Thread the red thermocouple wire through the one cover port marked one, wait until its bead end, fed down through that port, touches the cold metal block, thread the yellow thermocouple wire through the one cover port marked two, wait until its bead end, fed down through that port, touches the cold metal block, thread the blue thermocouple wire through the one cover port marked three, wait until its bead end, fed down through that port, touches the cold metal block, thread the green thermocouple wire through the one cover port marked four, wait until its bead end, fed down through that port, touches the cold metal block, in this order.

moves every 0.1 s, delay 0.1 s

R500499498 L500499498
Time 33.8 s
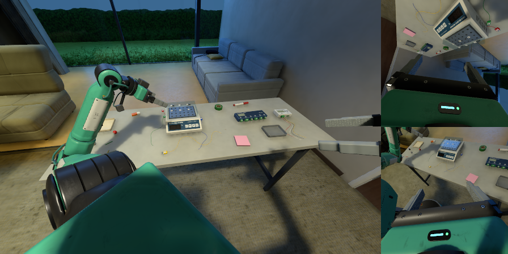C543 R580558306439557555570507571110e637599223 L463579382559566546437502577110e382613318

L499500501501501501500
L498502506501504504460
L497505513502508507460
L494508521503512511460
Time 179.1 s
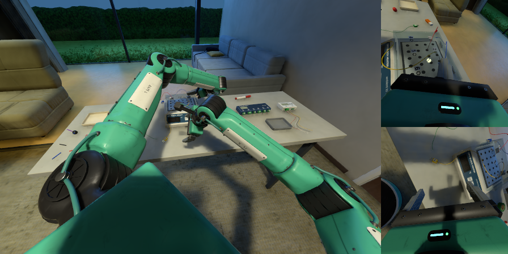C543 R493603358460580545507454589110e584590279 L491602441415542532529486595000e469544371

hold
hold
hold
L500499498500500500515
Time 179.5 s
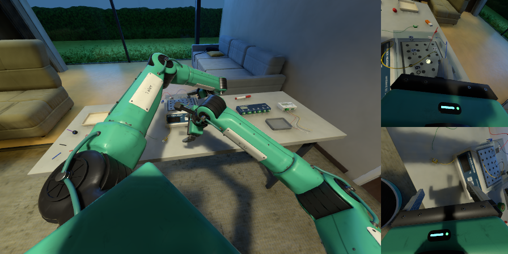C543 R493603358460580545507454589110e584590279 L491602441415541532529485595000e469544371

hold
hold
hold
L500498498
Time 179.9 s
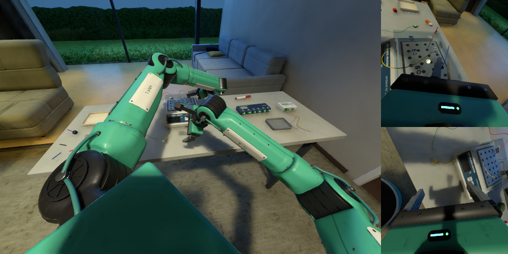C543 R493603358460580545507454589110e584590279 L491602441415541532529485595015e469544371

L503495497
L508492495500500500518
L516487492
L521483490
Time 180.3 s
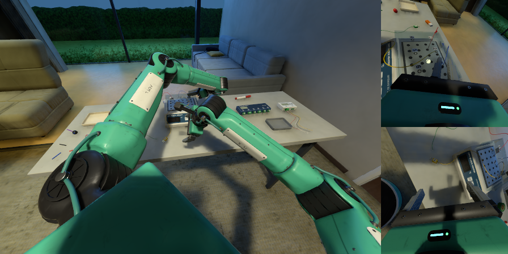C543 R493603358460580545507454589110e584590279 L493601440415541532529486595018e470543371

L520484490
L515487492
L508492495
L503496498
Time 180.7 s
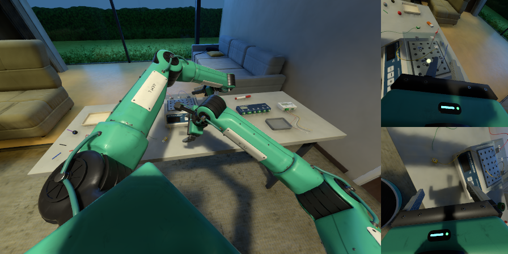C543 R493603358460580545507454589110e584590279 L502595437415542532529486595033e476541369

hold
hold
L495498494499500498507
L489497489497501495500
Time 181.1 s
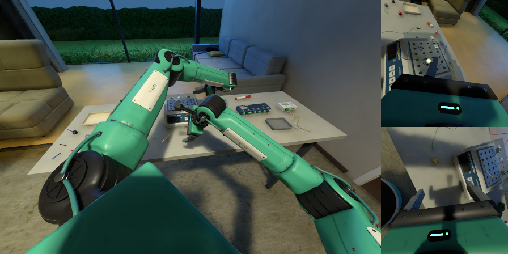C543 R493603358460580545507454589110e584590279 L502595437415542532529486595033e476541369

L479495481494502491500
L471493474490502487500
L465492469488503484500
L462491465487504482500
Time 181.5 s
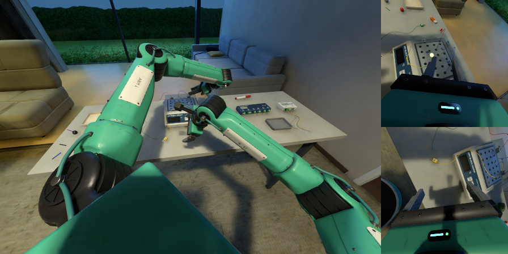C543 R493603358460580545507454589110e584590279 L494594429422555530530490595040e459536370

L460491463487504481500
L459492463487504481500
L459492463487505481500
L459492463488505481500
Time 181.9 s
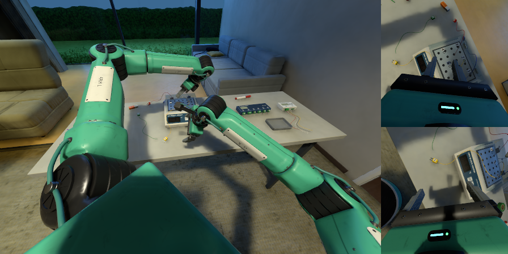C543 R493603358460580545507454589110e585590279 L476590412446581522536499593040e416539362

L459494462488505481500
L459497462488506481500
L461503464489506481500
L462510465490506481500
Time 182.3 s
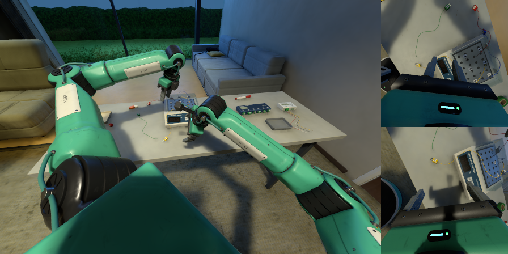C543 R494603358460580545507454589110e585591279 L461589398470595512544502590040e395551352

L466520468491505484500
L469529471493504487500
L474537475495503491500e473532460
L478541478497502495500e476516462
